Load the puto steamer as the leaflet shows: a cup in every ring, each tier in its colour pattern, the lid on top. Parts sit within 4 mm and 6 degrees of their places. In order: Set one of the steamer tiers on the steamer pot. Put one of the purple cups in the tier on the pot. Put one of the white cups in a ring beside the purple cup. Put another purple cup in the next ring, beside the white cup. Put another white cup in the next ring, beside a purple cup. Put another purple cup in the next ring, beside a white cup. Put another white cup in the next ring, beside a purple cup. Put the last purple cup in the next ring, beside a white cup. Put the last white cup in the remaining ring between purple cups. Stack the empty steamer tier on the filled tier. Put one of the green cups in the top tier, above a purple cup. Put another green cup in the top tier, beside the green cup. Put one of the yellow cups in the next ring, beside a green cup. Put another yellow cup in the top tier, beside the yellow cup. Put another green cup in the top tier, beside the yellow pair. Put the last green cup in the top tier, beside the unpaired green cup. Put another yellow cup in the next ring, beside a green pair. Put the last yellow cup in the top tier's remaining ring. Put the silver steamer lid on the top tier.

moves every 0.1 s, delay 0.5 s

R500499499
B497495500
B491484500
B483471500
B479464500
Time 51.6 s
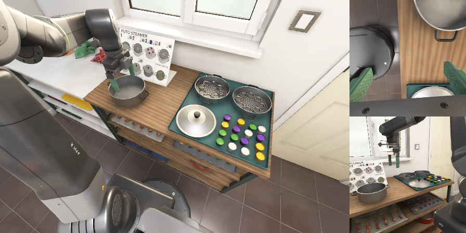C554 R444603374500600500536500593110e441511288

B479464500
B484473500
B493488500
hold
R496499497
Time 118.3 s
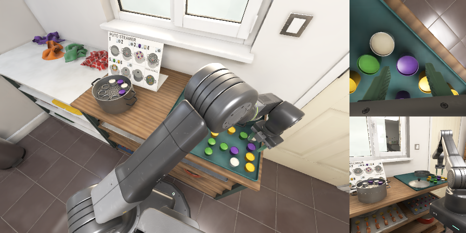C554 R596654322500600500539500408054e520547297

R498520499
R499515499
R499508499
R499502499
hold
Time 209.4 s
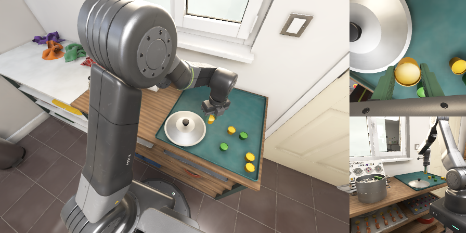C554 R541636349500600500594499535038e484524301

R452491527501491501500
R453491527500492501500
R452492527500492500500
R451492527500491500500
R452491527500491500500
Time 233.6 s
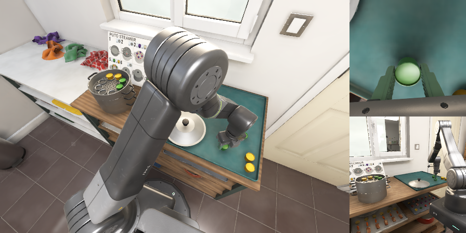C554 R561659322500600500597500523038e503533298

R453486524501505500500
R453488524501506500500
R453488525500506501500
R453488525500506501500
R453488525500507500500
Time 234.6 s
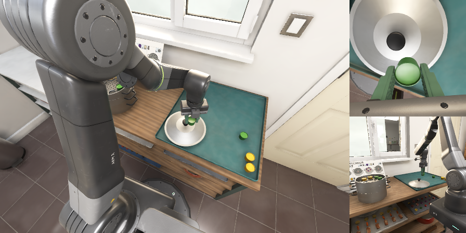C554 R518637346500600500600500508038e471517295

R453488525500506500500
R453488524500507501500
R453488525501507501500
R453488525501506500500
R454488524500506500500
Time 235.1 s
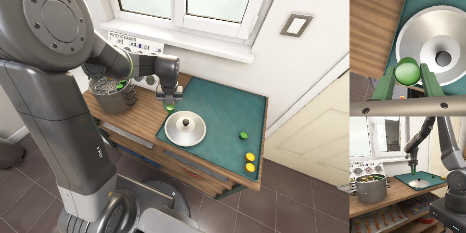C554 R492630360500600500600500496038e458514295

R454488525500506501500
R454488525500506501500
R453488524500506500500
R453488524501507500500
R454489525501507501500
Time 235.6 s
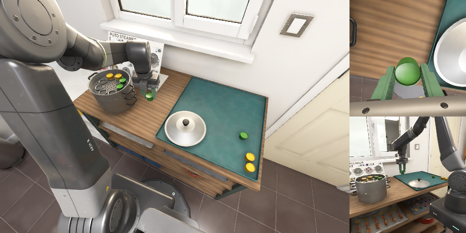C554 R466624374501600500599499484038e448515298

R454488525500506501500
R454488524500506500500
R454488524500506500500
R454488524501506501500
R454489524501506501500
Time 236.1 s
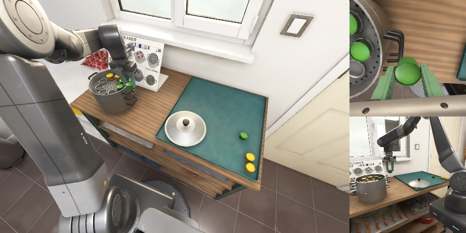C554 R441617388501600500596499471038e439518304

R454493524500505500500
R454499524500504500500
R460510521501503501500
R469520516
R482523509
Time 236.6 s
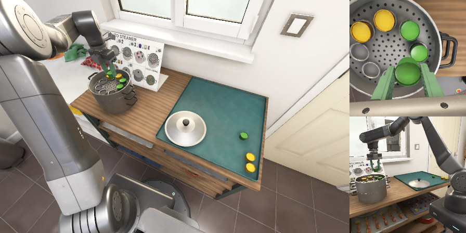C554 R415611402500600500592500460038e428525313

R493520503500500500500
R499511500
hold
hold
hold
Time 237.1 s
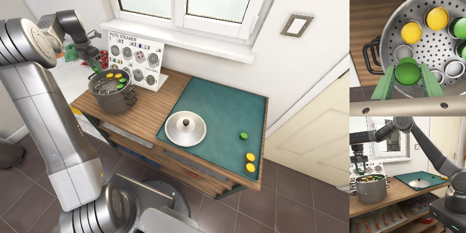C554 R394616413500600500589500455038e416538324

hold
hold
R502498498
hold
R502499498
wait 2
R500511498
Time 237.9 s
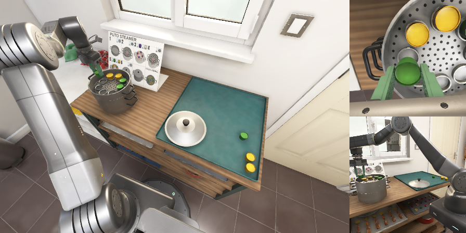C554 R393621414500600500589500455038e414541326

R500523497
R501526498
R501521498
R501512498
R500504499501500500511
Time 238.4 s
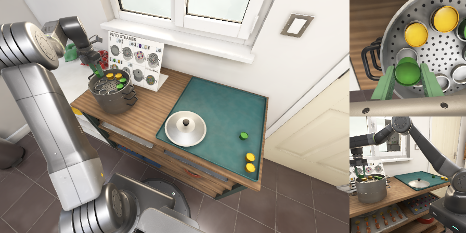C554 R393621414500600500589500455038e414540326

hold
hold
hold
hold
hold
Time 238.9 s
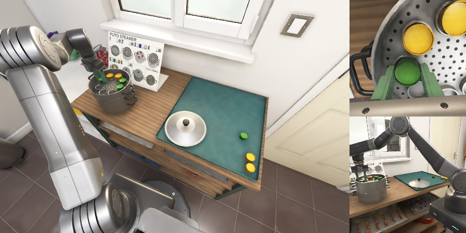C554 R393632413500600500589500455038e413543328

R501486499
R502472498
R506459496
R512453494499500500505
R524456490
R535467485
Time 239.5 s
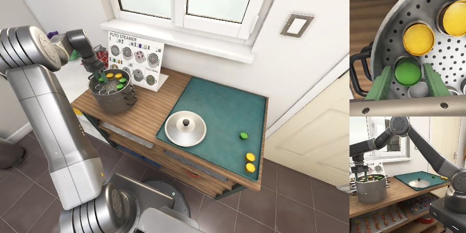C554 R393632414500600500589500455049e413543328

R544482482
R548495480
R550505480500500500500
R550509480
R550511480
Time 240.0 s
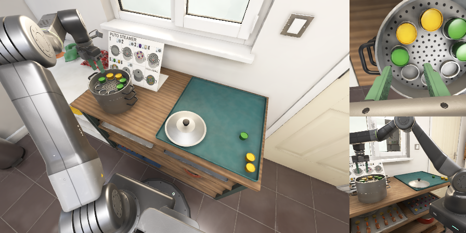C554 R397614412500600500589500455049e418535322

R549511480
R549511480
R549510480
R549511480
R548511480
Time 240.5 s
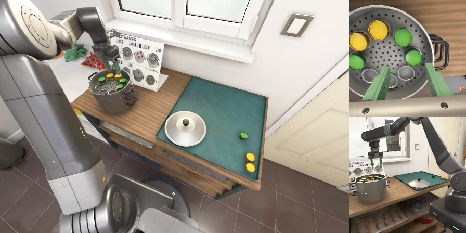C554 R422609403500600500589500455054e431524313

R548511480
R549511480
R549511480
R548511480
R548511480
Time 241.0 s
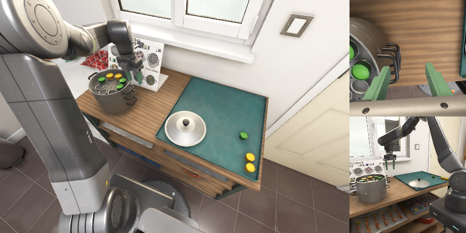C554 R449616392500600500589500455054e442519307

R548511480
R548511481
R549511481
R549511480
R548511480
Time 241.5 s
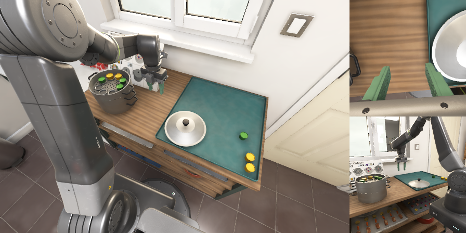C554 R479623380500600500589500455054e453518304

R547511481
R548511481
R548511480
R548511480
R548511481
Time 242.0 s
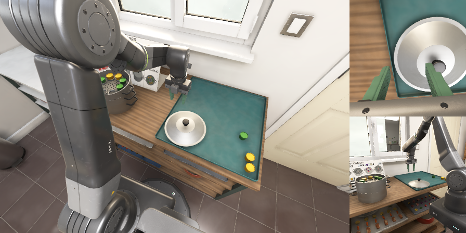C554 R504629371500600500589500455054e465520304

R547511481
R547511481
R548511480
R548511480
R548511481
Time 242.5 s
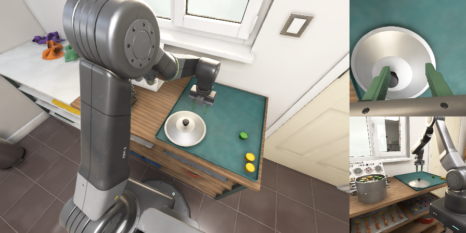C554 R533636359500600500589500455054e479525305

R547512481
R546512481
R544513482
R539514484
R528514488
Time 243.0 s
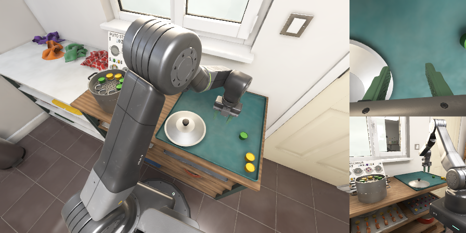C554 R558642350500600500589500455054e496533306

R517512493
R507506497
R501501499
R499499499
hold
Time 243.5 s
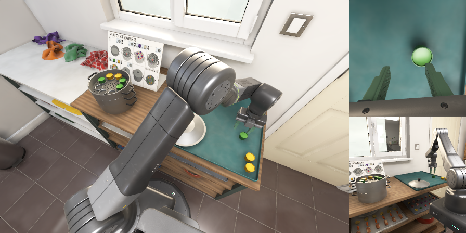C554 R586650339500600500589500455054e513545304

hold
hold
R498499500
R497499501
hold
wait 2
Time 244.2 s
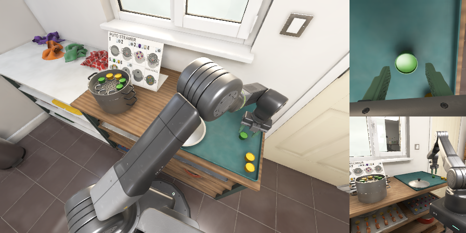C554 R590654337500600500589500455054e516549304

R499509499
R499518499
R499519500
R499514500
R499508499
R499502499
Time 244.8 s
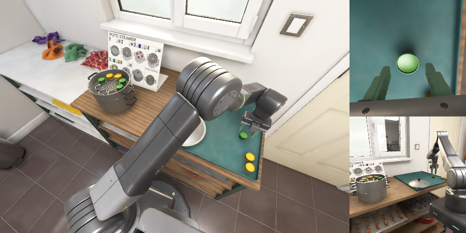C554 R590654338500600500589500455054e516549304

hold
R498499500501500500480
hold
hold
hold
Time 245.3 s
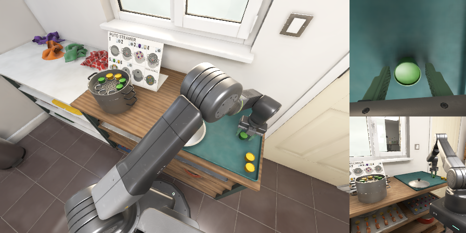C554 R590662337500600500589500455054e518553306

hold
hold
R498486500500500500495
R493474501
R478469506
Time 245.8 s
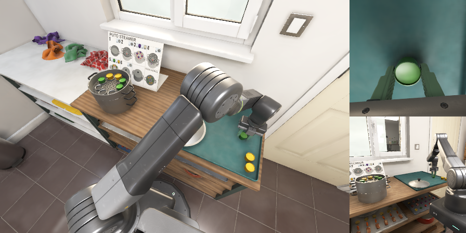C554 R590662338500600501589500455038e518553306

R463471512
R453476515499499500500
R450482515499497500500
R449485515500496501500
R449487515500495501500
R448488516500494500500
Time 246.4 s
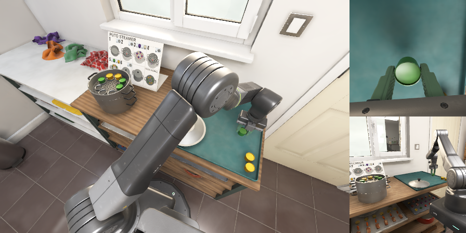C554 R586654339500600501589500455038e513546305

R448487516500493500500
R449487516500493501500
R449487516500494501500
R448488516500493500500
R448487516501493500500
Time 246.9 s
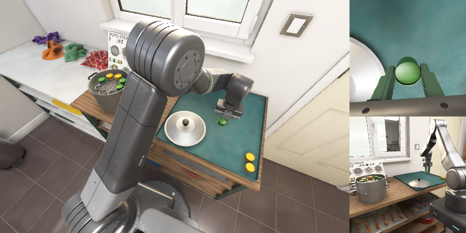C554 R557643348500600500592500461038e496532305

R449487516501493501500
R449487516500493501500
R448488516500494500500
R448488515500494500500
R449488515500493501500
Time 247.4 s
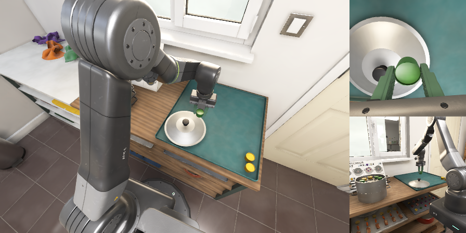C554 R528637358501600500596499474038e478523304

R449488516500493501500
R449487516500493500500
R449487516500493500500
R449488516500493501500
R449488516500493501500
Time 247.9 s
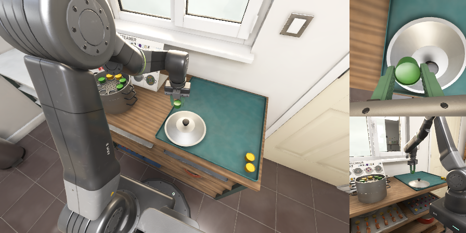C554 R501630366500600500599500486038e463518302

R449488515501493500500
R449488515501494500500
R449487516500494501500
R450487516500493501500
R450488516500493501500
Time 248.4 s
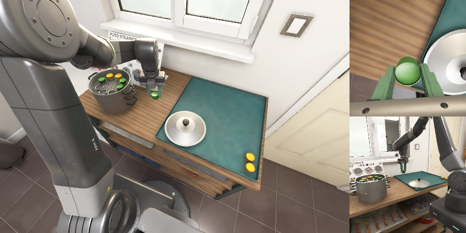C554 R473624376500600500600500499038e451516300

R449488515500493500500
R449488515500493500500
R449488515500493501500
R450489516500494501500
R450489516501494500500
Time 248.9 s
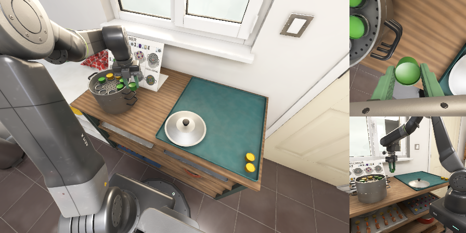C554 R447617384500600500599500511038e440516301

R449492515501495500500
R450498515500496501500
R457510514500497501500
R465521511
R479523505
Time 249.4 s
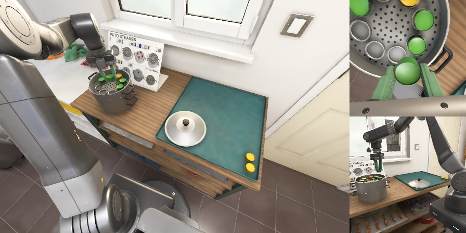C554 R416611394500600500597500525038e429521307

R492519501
R500511499500499500500
R501503499
hold
hold
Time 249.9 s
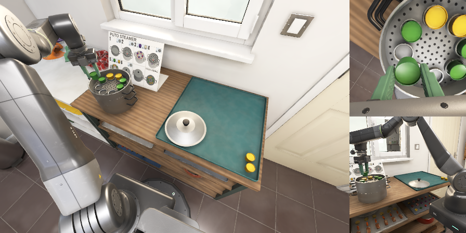C554 R393616401500600500595500530038e417530315

hold
hold
R502499498
hold
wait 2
R501511497
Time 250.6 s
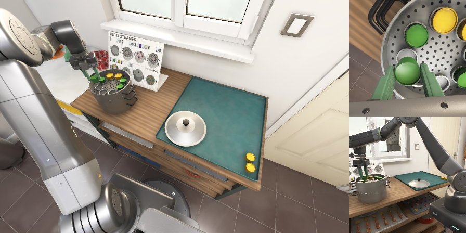C554 R392620402500600500595500531038e415532317

R501524496
R501526496
R500521498501500501500
R500512498
R501505499500500500511
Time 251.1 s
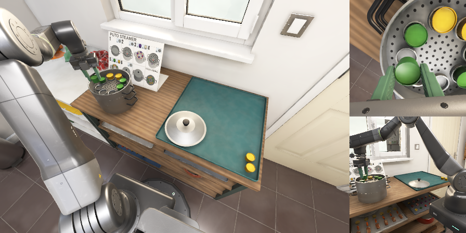C554 R392620402500600500595500531038e415531317

hold
hold
hold
hold
hold
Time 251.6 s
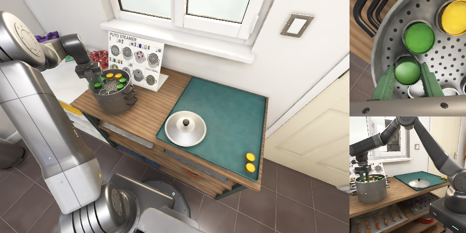C554 R393632401500600500595500531038e414534319

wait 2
R501486498
R502471497
R508459495
R516454492500500500505
R529462485
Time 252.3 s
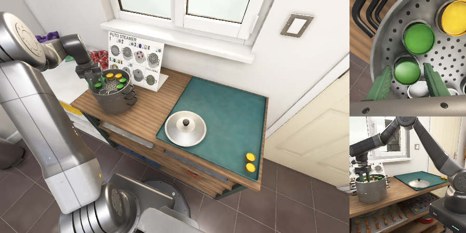C554 R393632401500600500595500531049e414534319

R541475479
R547489477
R549500476
R549507476
R549509476
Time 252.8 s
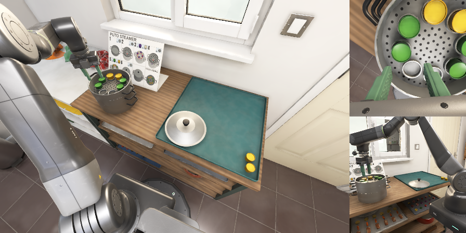C554 R398614398500600500595500531049e418528313

R549509476
R548509476
R548509476
R549510476
R549509476
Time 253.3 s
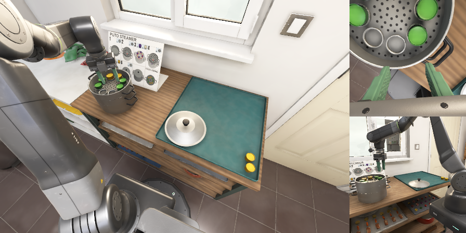C554 R424612386500600500595500531054e431518302

R548509477
R548509477
R548510476
R548509476
R548509477
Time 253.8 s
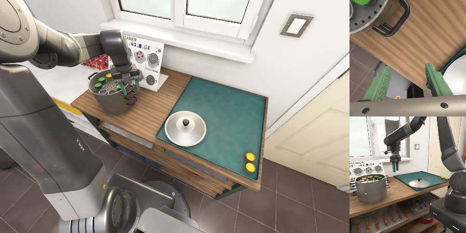C554 R451618373499600500595501531054e441513294

R548510477
R548510477
R548509476
R548509477
R548510477
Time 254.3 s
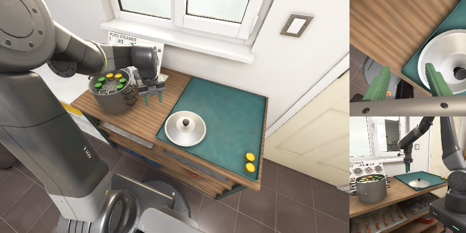C554 R478623361499600500595501531054e450511290

R548510477
R548509477
R548509477
R548510477
R548510477
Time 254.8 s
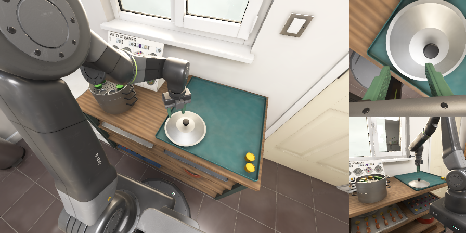C554 R504629348499600500595501531054e460512289

R548509477
R548509478
R548510478
R548510477
R547509477
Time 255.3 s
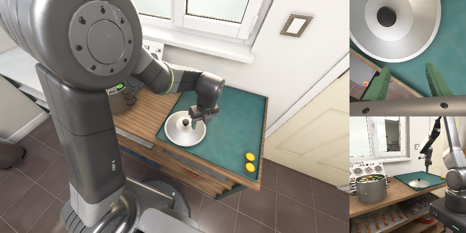C554 R529634336499600500595501531054e474516291

R547509477
R547511477
R546513477
R543516479
R536518482
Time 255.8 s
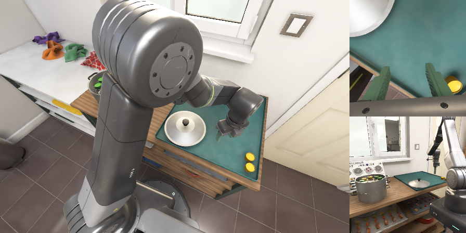C554 R558640323499600500595501531054e491523291

R524519488
R512517494
R504510498
hold
R499499499
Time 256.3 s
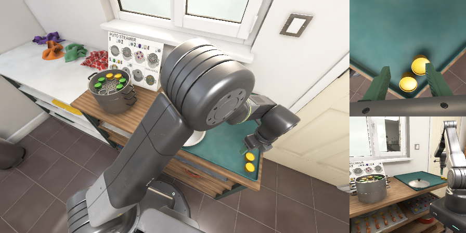C553 R584648311499600500595501531054e510534290

hold
hold
hold
R498499500
R497499501
hold
